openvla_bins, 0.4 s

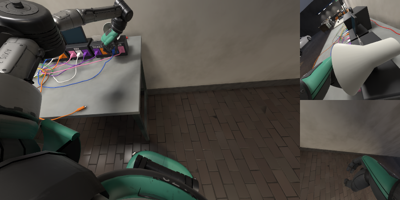R 470 -65 25, 7 53 85, 59 -71 39, 24, tips 15 27 124, 24 66 125, 6 66 125, -10 40 66, -21 39 59. L -217 -286 594, 0 45 89, 97 -20 10, 10, tips 13 -35 125, 25 -60 126, 6 -59 125, -10 -43 56, -22 -42 51. Base. Head 21 46. Camera 382, -8 -54 -84

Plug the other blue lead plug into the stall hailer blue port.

128 128 128 128 128 128 63 128 128 128 128 128 128 128 128 128 128 128 128 128 128 128 128 125 129 128 128 128 0 129 122 124 127 131 126 127 132 126 128 128 128 128 128 128 128 128 128 128 128
